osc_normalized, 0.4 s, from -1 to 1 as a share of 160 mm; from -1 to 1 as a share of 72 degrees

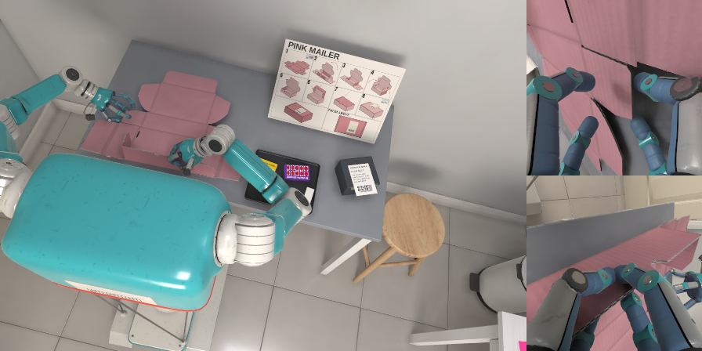R 324 13 116, -12 70 -71, 81 48 34, 0, tips 0 -6 123, 7 0 124, 0 7 123, -8 0 123. L 506 243 33, 0 -77 -63, -72 44 -53, 49, tips 0 31 123, 31 0 123, 0 -31 123, -31 0 123. Base. Camera -205 -261 1256, 43 -2 -90, 18 -98 10

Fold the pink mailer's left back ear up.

[-0.028, -0.002, -0.164, -0.001, -0.065, 0.000, 1.00, 0.000, 0.000, 0.000, 0.000, 0.000, 0.000, 0.000, 0.000, 0.000, 0.000, 0.000, 0.000, 0.001, -0.101, -0.005, 0.000, 0.000, 0.000, 0.22, 0.000, 0.000, 0.000, 0.000, 0.000, 0.000, 0.000, 0.000, 0.000, 0.000, 0.000, 0.000, 0.000, 0.000, 0.000]
